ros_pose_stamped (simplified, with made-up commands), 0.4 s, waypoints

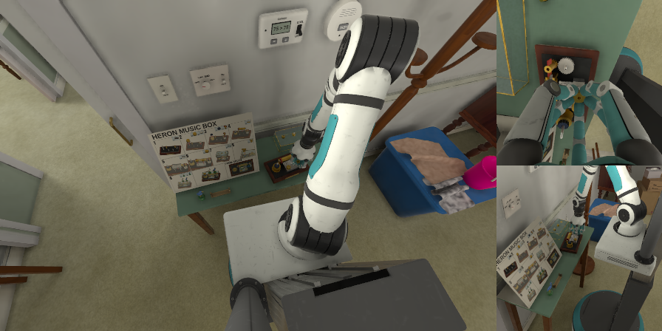R 409 -172 88, -1 0 -100, -79 62 0, 16, tips 0 -16 145, 15 -5 145, 9 13 145, -10 13 145, -15 -6 145. Camera 5 172 915, 46 -10 -88, -21 -98 0
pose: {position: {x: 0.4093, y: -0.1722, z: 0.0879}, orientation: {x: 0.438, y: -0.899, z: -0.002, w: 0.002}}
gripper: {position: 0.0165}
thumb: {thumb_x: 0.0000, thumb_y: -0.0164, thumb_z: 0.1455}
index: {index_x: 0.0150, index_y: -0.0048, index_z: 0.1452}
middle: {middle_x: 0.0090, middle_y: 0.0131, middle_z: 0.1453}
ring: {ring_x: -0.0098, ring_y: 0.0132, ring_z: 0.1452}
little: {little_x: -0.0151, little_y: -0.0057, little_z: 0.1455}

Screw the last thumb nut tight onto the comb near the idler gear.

pose: {position: {x: 0.4095, y: -0.1719, z: 0.0862}, orientation: {x: 0.436, y: -0.900, z: -0.002, w: 0.002}}
gripper: {position: 0.0021}
thumb: {thumb_x: 0.0000, thumb_y: -0.0097, thumb_z: 0.1421}
index: {index_x: 0.0055, index_y: -0.0018, index_z: 0.1400}
middle: {middle_x: 0.0033, middle_y: 0.0043, middle_z: 0.1401}
ring: {ring_x: -0.0037, ring_y: 0.0048, ring_z: 0.1400}
little: {little_x: -0.0049, little_y: -0.0027, little_z: 0.1401}
